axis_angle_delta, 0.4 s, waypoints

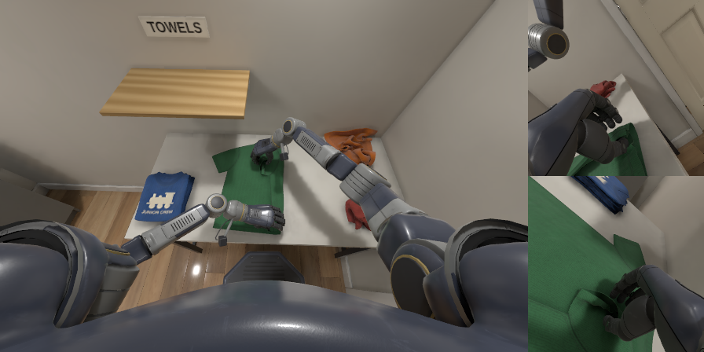R 559 6 26, 0 0 -100, 10 100 0, 28, tips 15 25 124, 21 68 125, 4 68 125, -13 68 122, -28 71 109. L 263 -41 28, -6 -50 -87, 10 86 -50, 24, tips 15 -27 124, 21 -67 125, 4 -66 125, -12 -67 122, -27 -69 110. Base. Head 0 60. Camera 100 0 695, 50 0 -87, 0 -100 0

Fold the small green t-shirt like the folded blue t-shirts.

right position: 0.7 5.7 2.0; rotation: -0.05 -0.09 -0.99 2.9; gripper: 2.8; thumb: 0.0 0.0 0.0; index: 0.0 0.0 0.0; middle: 0.0 0.1 0.0; ring: 0.0 0.0 0.0; little: 0.0 0.0 0.0
left position: 0.7 7.3 1.9; rotation: 0.99 -0.14 0.04 5.5; gripper: 2.4; thumb: 0.0 0.1 0.0; index: 0.0 0.0 0.0; middle: 0.0 0.0 0.0; ring: 0.0 0.1 0.0; little: 0.0 0.0 0.0
head: -0.1 -0.1
